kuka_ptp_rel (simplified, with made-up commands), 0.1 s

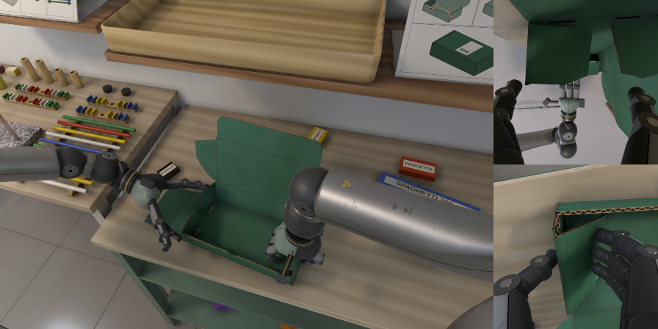R joints 107 40 -116 120 -65 -4 79, 485 -159 61, 15 8 -99, 2 100 9, 38, tips 0 -28 144, 23 30 147, 0 27 146, -23 26 146. L joints 87 61 -117 104 -10 38 -42, 504 113 86, 2 -92 -40, 99 -5 16, 126, tips 0 74 145, 23 -103 129, 0 -72 147, -23 -100 132. Torso joints 693. Base. Camera 142 -216 763, 61 27 -75, 35 -94 -6

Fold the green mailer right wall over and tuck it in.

R: GRIP(38.9)
R: SET_thumb({thumb_x 0.0, thumb_y -2.1, thumb_z 0.1})
L: GRIP(125.5)
